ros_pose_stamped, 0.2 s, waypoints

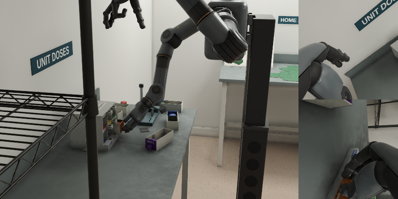R 477 120 51, 69 0 -72, 0 100 0, 10, tips 17 35 123, 25 61 125, 6 61 125, -13 40 63. L 375 488 589, 0 0 -100, -100 0 0, 96, tips 17 13 122, 29 -106 123, 6 -107 125, -13 -40 67. Base. Camera 8 1807 771, 20 -93 -31, -98 -21 0
right_pose: {position: {x: 0.4773, y: 0.1198, z: 0.0506}, orientation: {x: 0.001, y: 0.929, z: 0.000, w: 0.371}}
right_gripper: {position: 0.0097}
right_thumb: {thumb_x: 0.0166, thumb_y: 0.0350, thumb_z: 0.1235}
right_index: {index_x: 0.0248, index_y: 0.0611, index_z: 0.1246}
right_middle: {middle_x: 0.0056, middle_y: 0.0614, middle_z: 0.1249}
right_ring: {ring_x: -0.0132, ring_y: 0.0403, ring_z: 0.0634}
left_pose: {position: {x: 0.3752, y: 0.4875, z: 0.5886}, orientation: {x: 0.707, y: -0.707, z: 0.000, w: 0.000}}
left_gripper: {position: 0.0960}
left_thumb: {thumb_x: 0.0168, thumb_y: 0.0130, thumb_z: 0.1218}
left_index: {index_x: 0.0291, index_y: -0.1060, index_z: 0.1235}
left_middle: {middle_x: 0.0056, middle_y: -0.1069, middle_z: 0.1246}
left_ring: {ring_x: -0.0131, ring_y: -0.0401, ring_z: 0.0667}
base: {forward: 0.0000, left: 0.0000, turn_left: 0.000}

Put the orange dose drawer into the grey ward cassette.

right_pose: {position: {x: 0.4633, y: 0.1196, z: 0.0494}, orientation: {x: 0.001, y: 0.929, z: 0.000, w: 0.371}}
right_gripper: {position: 0.0000}
right_thumb: {thumb_x: 0.0176, thumb_y: 0.0427, thumb_z: 0.1212}
right_index: {index_x: 0.0248, index_y: 0.0561, index_z: 0.1227}
right_middle: {middle_x: 0.0056, middle_y: 0.0564, middle_z: 0.1229}
right_ring: {ring_x: -0.0132, ring_y: 0.0403, ring_z: 0.0613}
left_pose: {position: {x: 0.3751, y: 0.4873, z: 0.5887}, orientation: {x: 0.707, y: -0.707, z: 0.000, w: 0.000}}
left_thumb: {thumb_x: 0.0169, thumb_y: 0.0127, thumb_z: 0.1219}
left_ring: {ring_x: -0.0129, ring_y: -0.0402, ring_z: 0.0666}
